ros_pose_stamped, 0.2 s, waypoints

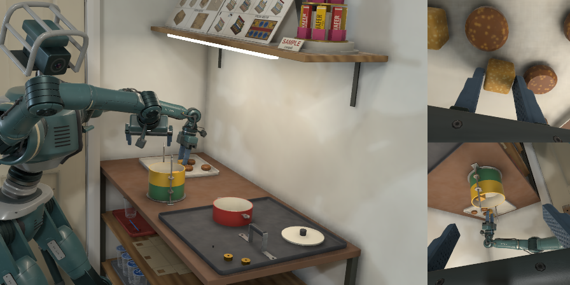R 399 -10 290, -22 68 -70, -95 -30 0, 110. L 324 648 32, -15 -14 -98, 65 -76 0, 39. Base. Camera 941 -1549 725, -21 94 -26, 97 23 5
right_pose: {position: {x: 0.3988, y: -0.0095, z: 0.2901}, orientation: {x: -0.744, y: 0.544, z: 0.313, w: 0.230}}
right_gripper: {position: 0.1100}
left_pose: {position: {x: 0.3238, y: 0.6481, z: 0.0324}, orientation: {x: 0.932, y: 0.347, z: -0.096, w: 0.038}}
left_gripper: {position: 0.0386}
base: {forward: 0.0000, left: 0.0000, turn_left: 0.000}

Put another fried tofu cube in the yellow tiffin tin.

right_pose: {position: {x: 0.3987, y: -0.0096, z: 0.2902}, orientation: {x: -0.747, y: 0.542, z: 0.310, w: 0.230}}
left_pose: {position: {x: 0.3239, y: 0.6483, z: 0.0241}, orientation: {x: 0.932, y: 0.347, z: -0.095, w: 0.038}}
base: {forward: -0.0001, left: 0.0000, turn_left: 0.000}
